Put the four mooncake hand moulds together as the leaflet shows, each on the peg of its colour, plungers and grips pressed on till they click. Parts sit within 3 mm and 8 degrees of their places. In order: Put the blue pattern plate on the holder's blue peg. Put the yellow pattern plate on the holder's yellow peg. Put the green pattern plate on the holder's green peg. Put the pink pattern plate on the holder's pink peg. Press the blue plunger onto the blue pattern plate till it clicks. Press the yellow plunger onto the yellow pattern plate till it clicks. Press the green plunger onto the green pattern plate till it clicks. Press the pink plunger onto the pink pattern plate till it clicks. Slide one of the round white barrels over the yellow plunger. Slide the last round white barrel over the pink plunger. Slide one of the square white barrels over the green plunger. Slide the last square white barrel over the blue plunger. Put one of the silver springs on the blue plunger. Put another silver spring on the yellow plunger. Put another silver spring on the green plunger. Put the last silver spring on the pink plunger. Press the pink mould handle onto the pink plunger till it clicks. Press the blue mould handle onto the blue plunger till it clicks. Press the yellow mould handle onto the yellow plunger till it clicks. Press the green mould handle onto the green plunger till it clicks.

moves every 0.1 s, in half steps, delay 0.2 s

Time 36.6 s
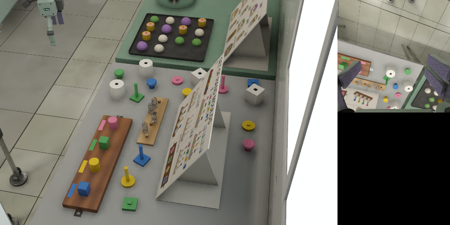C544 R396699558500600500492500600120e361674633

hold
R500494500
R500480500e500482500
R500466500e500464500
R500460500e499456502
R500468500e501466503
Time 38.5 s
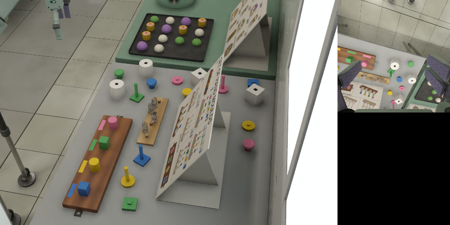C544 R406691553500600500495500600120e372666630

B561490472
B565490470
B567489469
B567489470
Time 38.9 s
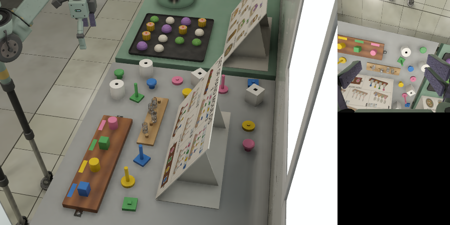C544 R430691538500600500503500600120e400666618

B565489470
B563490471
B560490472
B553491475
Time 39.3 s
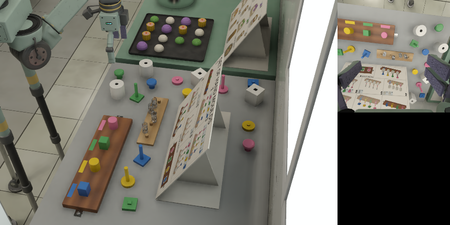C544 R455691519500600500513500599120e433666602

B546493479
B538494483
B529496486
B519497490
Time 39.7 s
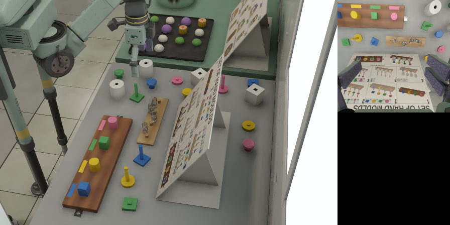C544 R473691502500600500520500598120e459666586

B509499496
hold
hold
hold
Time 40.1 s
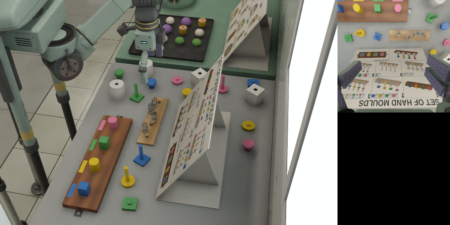C544 R479691497500600500522500598120e468666579

hold
hold
hold
R519492514500490500460
R542486530500480500460
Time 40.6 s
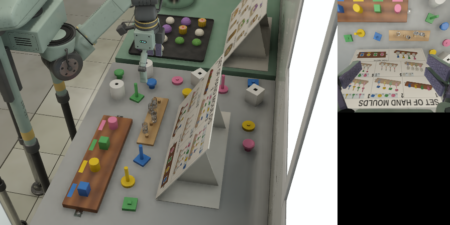C544 R478691497500600500522500598120e468666579

R564494546500472500460
R580508558500466500460
R588518563500462500460
R588522563500462500460e489510526
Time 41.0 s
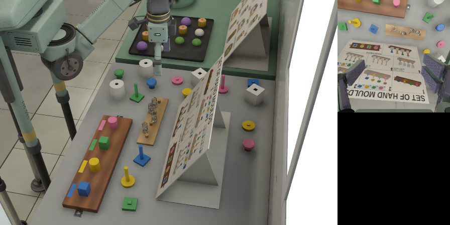C544 R489690505500600500506500600106e466666582

R586524562501462498462
R588526563501462498500
R588526563501462498500
R586526562501462498500
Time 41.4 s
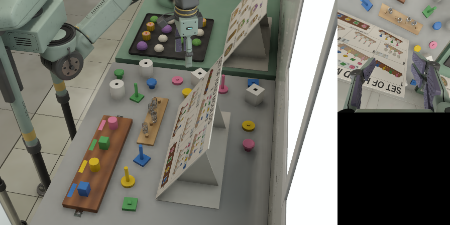C544 R508694518499600500477500597070e465669588

R586526562501462498500
R590528564501462498500
R588530563501462498500
R586530562502462497500
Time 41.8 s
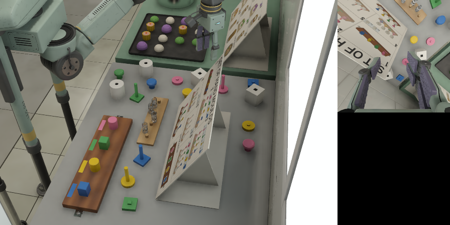C544 R527700532499600500451500587055e466673589

R586534562502462497500
R586538562501462498500
R586542562501462498500
R583544560502462497500
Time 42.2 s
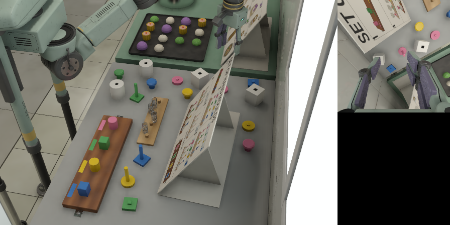C544 R545707546499600500428499570055e470676586

R578550557502462497500
R572558555501462498500
R567570552501462498500
R559582545502462497500
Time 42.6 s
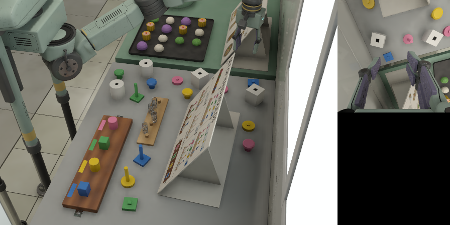C544 R562717559499600500411499547055e478682578

R545588534502464497500
R531582521502468497500
R517566510501478498500
R509548501501490498500
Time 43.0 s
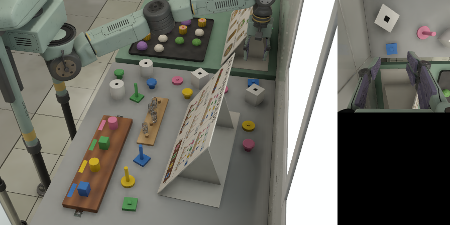C544 R573735568499600500402499521055e485691569

R503524499501496498500
hold
R500500500
hold
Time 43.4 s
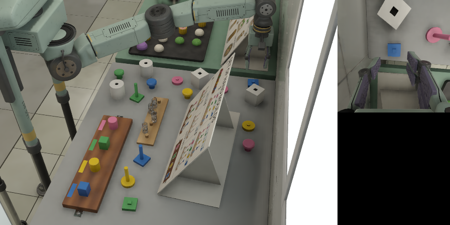C544 R574743569500600500401500513055e485697570

R500506500
R500528500
R498554499
R498576499
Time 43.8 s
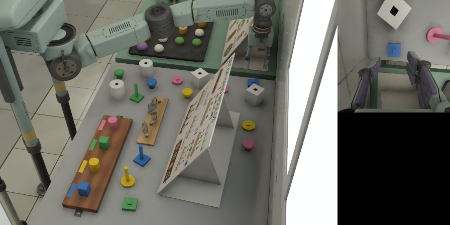C544 R575744569500600500401500513055e485697570

R500580500
R500570500
R500550500
R500522500
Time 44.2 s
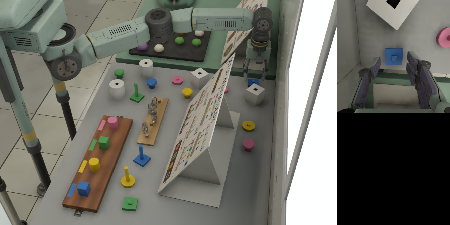C544 R574760569500600500401500513055e484703575

R500506500
R500500500
hold
R500500500500502500480
hold
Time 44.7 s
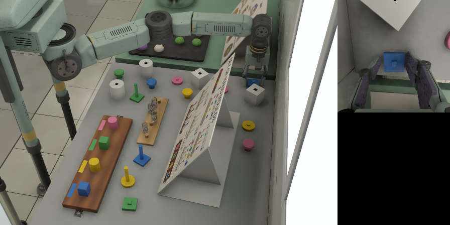C544 R574765569500600500401500513055e484707577

hold
hold
hold
hold
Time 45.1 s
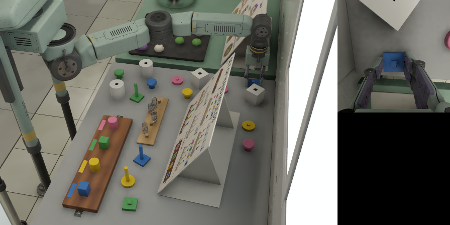C544 R574765569500600500401500514041e484707577

R500494500500500500493
R500472500
R496444500
R485420498
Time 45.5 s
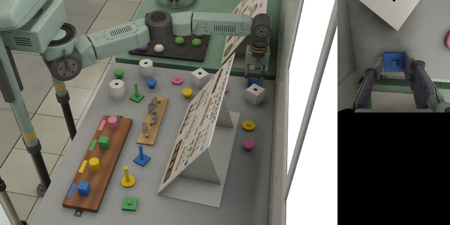C544 R574764569500600500401500514040e484707577

R469404497
R446412493
R424432491499502502500
R404456489
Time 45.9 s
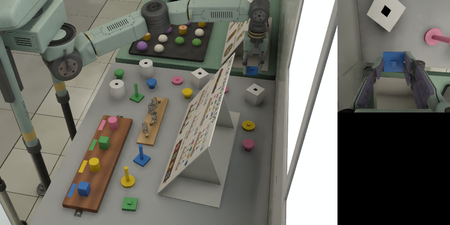C544 R570746568501600501401501514040e482698580

R394478485
R391494483
R388504481498502503500
R392508477
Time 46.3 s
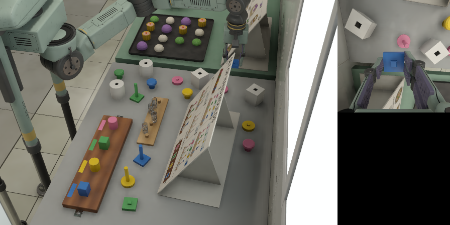C544 R549738565501600501401501515040e468691598

R393508468
R398508459
R400508449499502502500
R404506442e467484515
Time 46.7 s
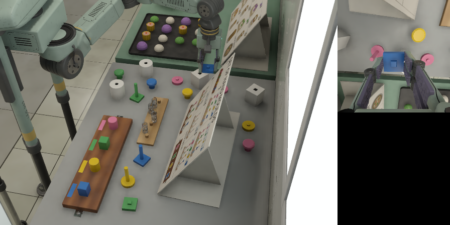C544 R526739560501600501401501516040e454689611

R410506436498502503500
R416506430
R417506424
R420504419499502502500
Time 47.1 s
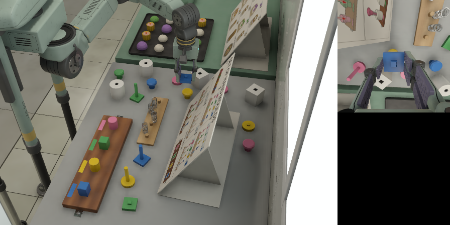C544 R505740547501600501401501517040e446686615

R426504418
R427504411
R433504410497502501500e554510465
R435504407e565514455
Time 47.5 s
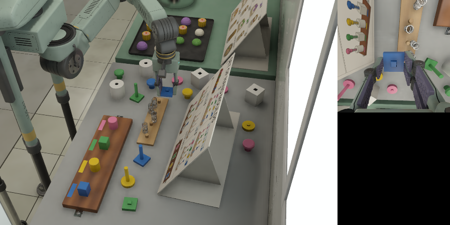C544 R488741530500600501402500518040e448683612

R435504407e566500442
R435502407e573508430
R438502409499502502500e571506421
R438504409e564492410
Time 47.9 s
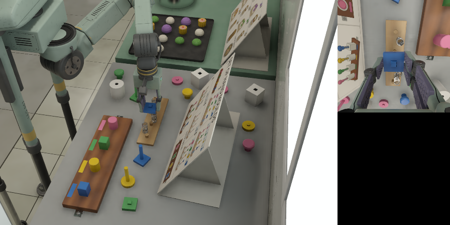C544 R474742510501600501402500519040e461682601

R437504408e566502399
R435504407498502499500e561504392
R437504408e554510383
R437502408e547514376
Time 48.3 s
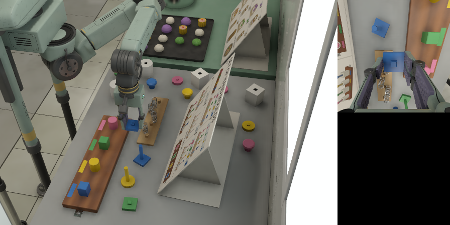C544 R460743490500600501402500520040e476682581

R437502410499502502500
R437504410e515492378
R437504410e513514375
R438502409497502501500e504518374
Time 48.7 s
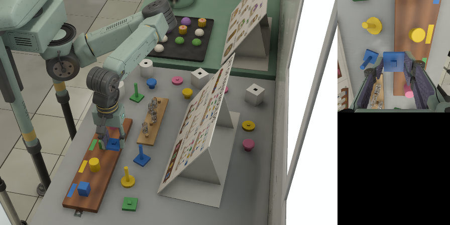C544 R447743470500600501402500521040e486683554

R438504409e489504379
R441504415
R448506424
R464514448
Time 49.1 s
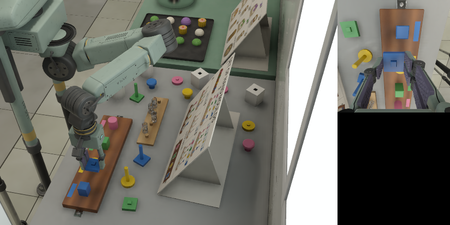C544 R433744451500600501402500522040e486684527

R482520472
R496514491
hold
hold
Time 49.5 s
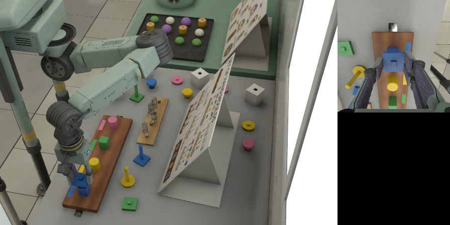C544 R426747441500600500402500522040e482684512

R500500500500502500500
hold
hold
R500508500
R500518500
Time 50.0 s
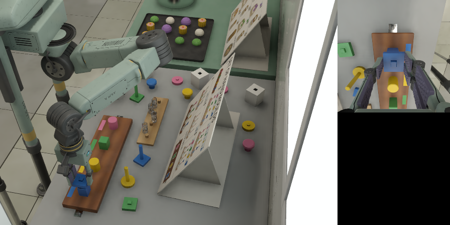C544 R426748441500600500403500523040e482684512

R500518500
R500514500
R500510500
R500510500
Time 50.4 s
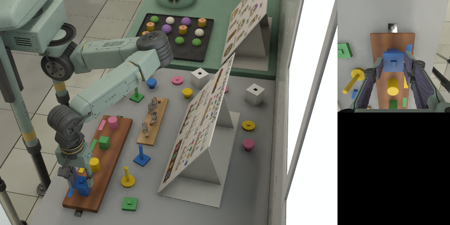C544 R426750441500600500403500523040e482686512

R500510500
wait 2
R500502500
R500494500
R499486502
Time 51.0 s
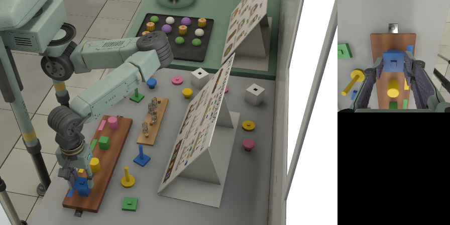C544 R426751441500600499403501522040e483686512

R500482500
R500488500
hold
hold
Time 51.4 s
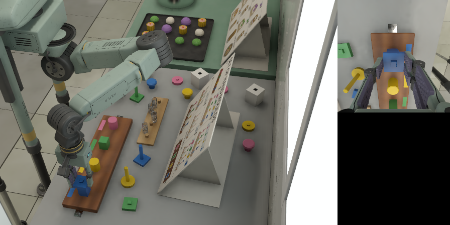C544 R426749441500600500403500523040e482685512

R500506500
R503512499500498500500
R503514499
R501512498
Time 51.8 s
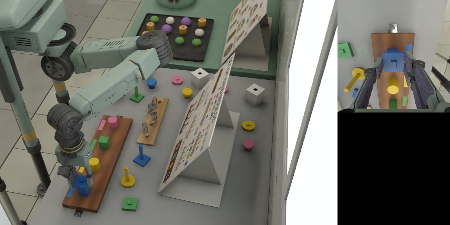C544 R426749441500600500403500522040e482685512

R498510499
R500510500
hold
hold
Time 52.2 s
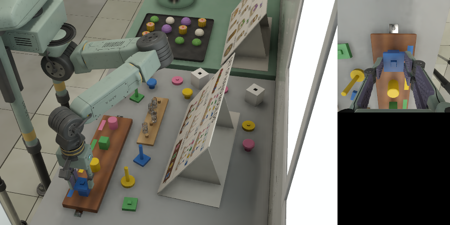C544 R427752441500600500402500522040e482686512

R500502500500500500519
hold
R500502500
hold
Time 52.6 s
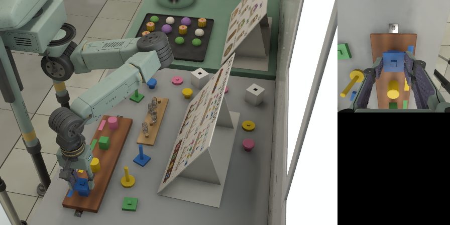C544 R427752441500600500402500522045e483686512

hold
hold
R500496500
R503476502
R513456506
